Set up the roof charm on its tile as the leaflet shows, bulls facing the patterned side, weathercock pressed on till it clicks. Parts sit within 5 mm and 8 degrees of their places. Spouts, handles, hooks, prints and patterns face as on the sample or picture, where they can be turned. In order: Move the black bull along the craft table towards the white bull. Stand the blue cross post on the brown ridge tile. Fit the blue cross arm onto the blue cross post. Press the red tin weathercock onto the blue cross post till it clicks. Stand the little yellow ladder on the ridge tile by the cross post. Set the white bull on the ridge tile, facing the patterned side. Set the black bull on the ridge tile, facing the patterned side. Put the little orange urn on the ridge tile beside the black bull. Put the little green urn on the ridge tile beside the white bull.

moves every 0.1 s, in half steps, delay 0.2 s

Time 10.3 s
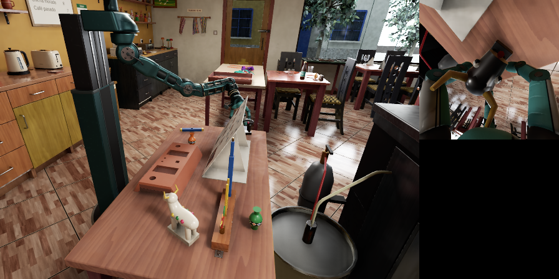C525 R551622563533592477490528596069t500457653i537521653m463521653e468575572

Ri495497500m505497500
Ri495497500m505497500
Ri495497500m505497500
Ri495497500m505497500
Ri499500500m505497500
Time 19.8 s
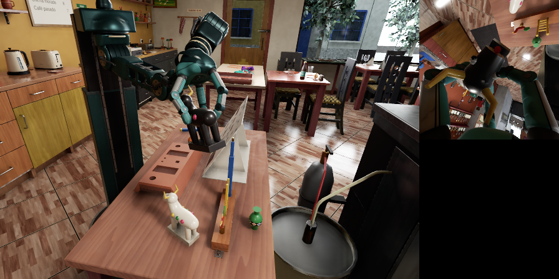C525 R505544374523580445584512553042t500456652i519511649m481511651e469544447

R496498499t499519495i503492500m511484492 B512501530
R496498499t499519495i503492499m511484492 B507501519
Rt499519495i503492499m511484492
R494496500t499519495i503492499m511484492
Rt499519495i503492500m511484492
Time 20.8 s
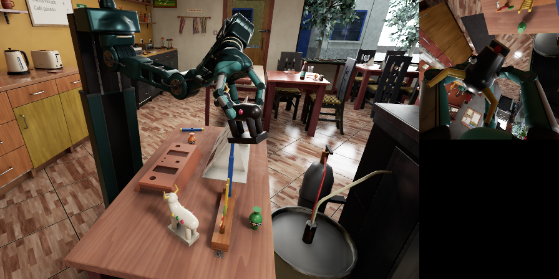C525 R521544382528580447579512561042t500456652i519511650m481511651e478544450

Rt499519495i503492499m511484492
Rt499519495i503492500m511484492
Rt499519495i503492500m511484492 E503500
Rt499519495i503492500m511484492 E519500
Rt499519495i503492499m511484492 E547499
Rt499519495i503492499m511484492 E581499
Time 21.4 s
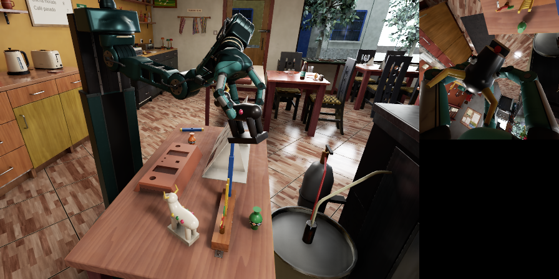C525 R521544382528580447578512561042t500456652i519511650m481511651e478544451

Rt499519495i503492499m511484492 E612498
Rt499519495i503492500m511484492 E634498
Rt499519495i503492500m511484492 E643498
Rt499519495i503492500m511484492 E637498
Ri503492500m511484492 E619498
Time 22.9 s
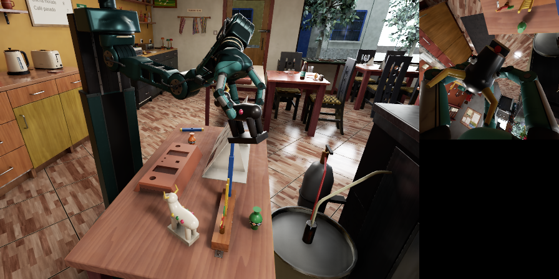C525 R521544382528580447578512561042t500456652i519511649m481511651e478544450

R475498481498506502500t499519495i503492500m511484492
R455502463497510505500t499519495i503492500m511484492
R438506448498514509500i503492500m511484492
R422516443500516510500t499519495i503492499m511484492
R414526445500518510500t499519495i503492499m511484492
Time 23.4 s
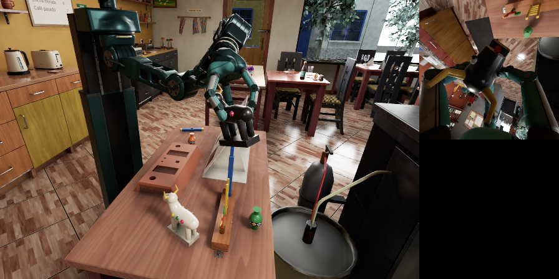C525 R512545374521580444582516555042t500456652i519511650m481511651e475544446

R412538452502522510500t499519495i503492499m511484492
R411544460504522509500t499519495i503492500m511484492
R411552468506522507500t499519495i503492500m511484492
R413560476508522507500t499519495i503492500m511484492
R417566485507520505500t499519495i503492499m511484492
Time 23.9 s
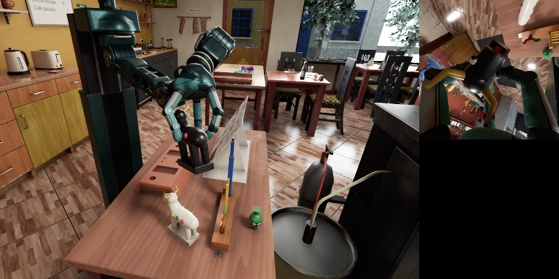C525 R491553363506583444588522541042t500456652i519511650m481511651e468549440

R419570495509516504500t499519495i503492499m511484492
R426576506509514504500t499519495i503492499m511484492
R430580515509510504500t499519495i503492500m511484492
R438584524511504504500t499519495i503492500m511484492
R444586533511500504500t499519495i503492500m511484492
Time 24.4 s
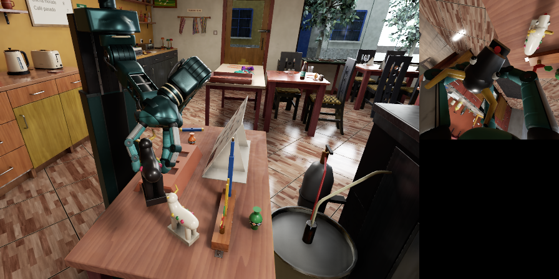C525 R467575362494587451593522528042t500456652i519511649m481511651e455567437

R450586542511496504500t499519495i503492499m511484492
R453586549509492504500t499519495i503492499m511484492
R457580556510486506500t499519495i503492499m511484492
R460578562510482506500t499519495i503492500m511484492
R463572567510478506500t499519495i503492500m511484492
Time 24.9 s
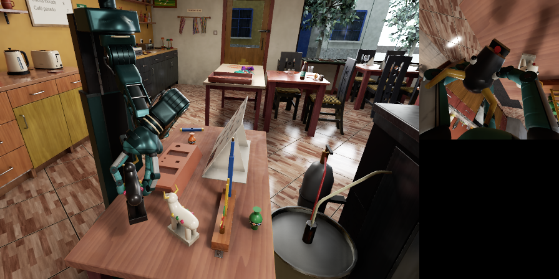C525 R455596372493591459591523534042t500456652i519511649m481511651e446584444

R466566569510478506500t499519495i503492500m511484492
R475558555507482505500i503492500m511484492
R485550534505488503500t499519495i503492499m511484492
R493538516t499519495i503492499m511484492
R499526504t499519495i503492499m511484492
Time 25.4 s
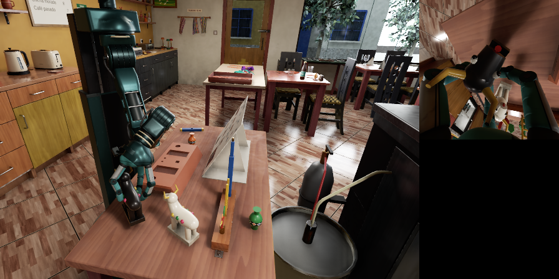C525 R446615388496593465582524552042t500456652i519511650m481511651e432603463

Ri503492500m511484492
R502502500t499519495i503492500m511484492
Ri503492500m511484492
Rt499519495i503492499m511484492
Rt499519495i503492499m511484492
R500502500t499519495i503492499m511484492
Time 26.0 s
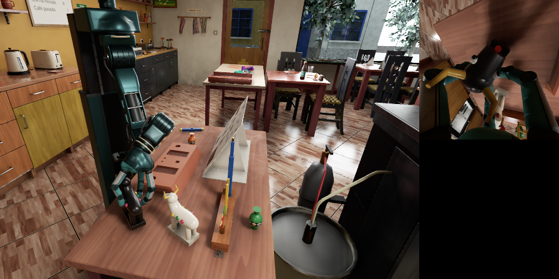C525 R446619389496594465582523553042t500456652i519511650m481511651e431604465

R500504500i503492500m511484492
R500508500t499519495i503492500m511484492
R500508500i503492500m511484492
R500508500498500502500t499519495i503492499m511484492
R500508502t499519495i503492499m511484492
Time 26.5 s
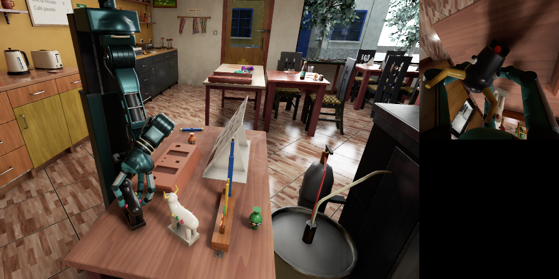C525 R446620389496594465582524553042t500456652i519511650m481511651e431604465

R500508502t499519495i503492499m511484492
R500506500i503492500m511484492
R500504500t499519495i503492500m511484492
Rt499519495i503492500m511484492
Rt499519496i503492500m511484492
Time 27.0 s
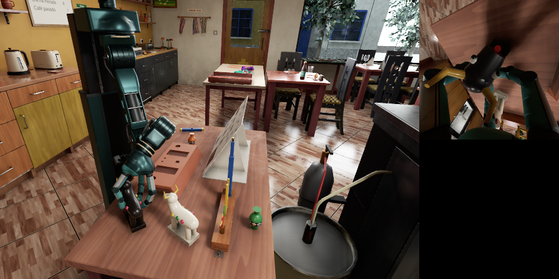C525 R446622389495593464582525552042t500456652i519511649m481511651e431605466

Rt499519496i503492500m511484492
R500500500t499519495i503492499m511484492 B500500500
Rt499519495i503492499m511484492
Rt499519495i503492499m511484492
Rt499519495i503492500m511484492
Rt499519495i503492500m511484492
R500500500t499519496i503492500m511484492
Rt499519495i503492499m511484492
Rt499519495i503492499m511484492
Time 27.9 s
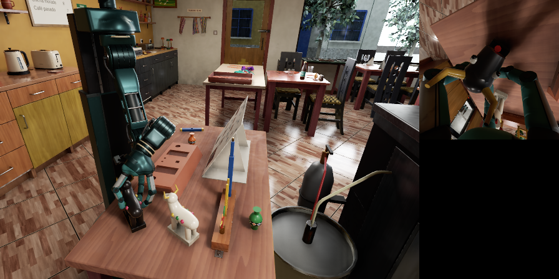C525 R446622389495593464582525552042t500456652i518511650m481511651e431605466

Rt499517496i501497500m512489493
Rt500508499i501497500m505493497
Rt500499500m499500500
Ri501501500
Rt500499500i502501500m499501500
Rt500499500i503502500m498501500
Rt500498500i504503501m497502500
Rt500491500i515509502m484509501
Rt500486500i522513502m478513501
Rt500491500i519511502m481511501
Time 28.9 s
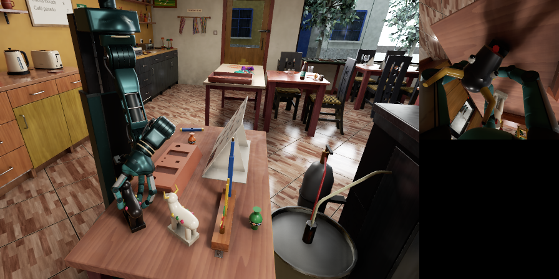C525 R446622389495593464581525552056t500449652i525514650m474515651e431605466

Rt500498500i512507501
Rt500503500
Rt500504500
Rt500505500
Rt500505500
hold
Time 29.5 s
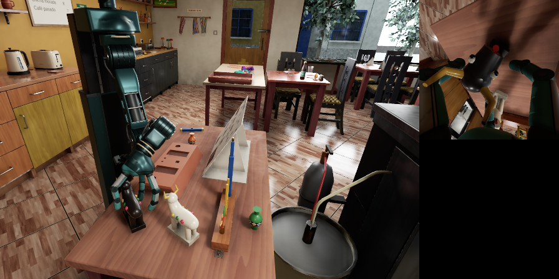C525 R446622389495593464581525552088t500445652i544525652m456526652e431605466

hold
R500494502
R499486506
R501466514
R505444523
R519430522500492502500
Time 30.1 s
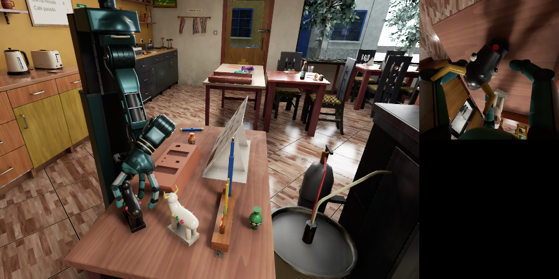C525 R446618390495593464581525552087t500447652i544525652m456526652e431604466

R540424516501482504500
R559428510499474506500
R576432502499468506500
R584436498501464504500
R587436497501460504500
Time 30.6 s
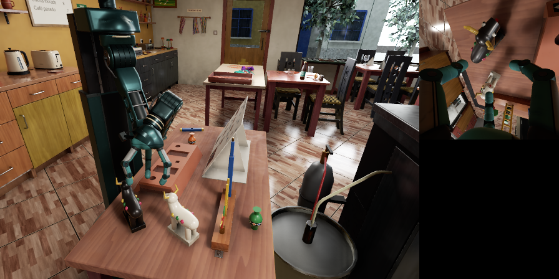C525 R458599394498593463570528566087t500447652i544525652m456526652e442598461

R584436500502460502500
R585436504506458499500
R585438512508456498500
R584438519510452498500
R582440527512448499500
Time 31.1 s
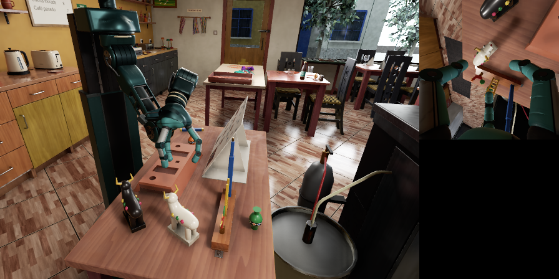C525 R479584395508594467543526586087t500447652i544525652m456526652e453589456

R583442533513444501500
R586450537515446505500
R590458538517448511500
R590476536518454517500
R587498532517460523500
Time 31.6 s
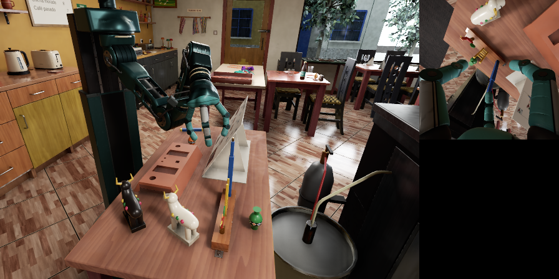C525 R502569403517598486497515599087t500448652i544525652m456526652e464574451

R567510524513472524500
R542516513508484517500
R518512506502492510500
R504506501
hold
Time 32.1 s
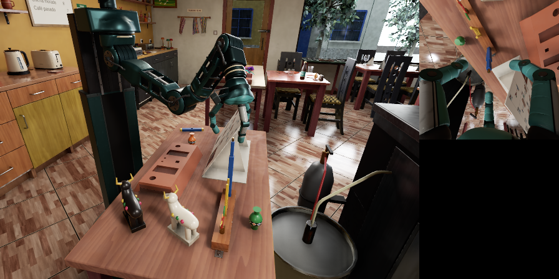C525 R519570410500600500469499595087t500448652i544525652m456526652e475559453

hold
R498512500t500501500i499499500m501499500
R498524500500502498500t500507500i494497500m506497500
R498542500t500512500i490494500m510494500
R498554498t500512500i490494500m510494500
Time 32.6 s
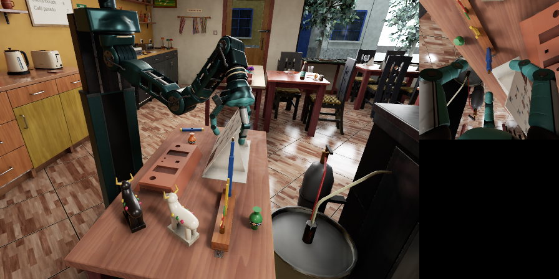C525 R519572410500600500468500595083t500450652i543525652m457525652e474561454

R500564498t500512500i490494500m510494500
R500564500t500512500i489494500m510494500
R500560502t500502500i498499500m501499500
R500550500t500505499i493496498m507496498
R500536500t500502500i498499500m502499500
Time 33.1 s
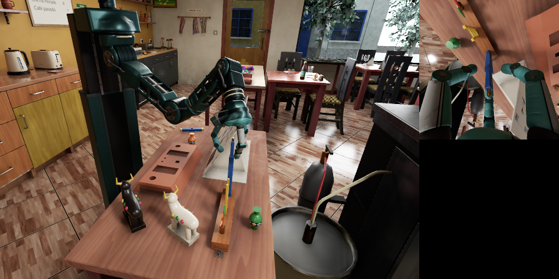C525 R519587410500600500469500595050t500467652i529516653m471517652e471569456

R500524500t500504500i496498500m503498500
R500512500t500500501i500500501m500500501
Rt500507498i491495497m509495497
Rt500502500i499500500m501499500
Rt500504499i496498499m504498499
